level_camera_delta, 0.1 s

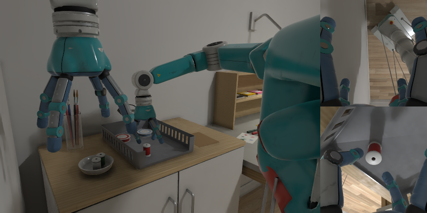R -51 299 736, 6 100 -7, 81 0 59, 44, tips 0 -29 124, 96 0 108, 0 29 123, -96 0 108. L -114 103 312, 0 100 0, 18 0 98, 126, tips 0 73 123, 73 0 123, 0 -73 123, -73 0 123. Camera 1230, 0 23 97, 100 0 0

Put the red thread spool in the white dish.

R501520499500500500501t500500500i501500499m500500500r500500500 L500500500
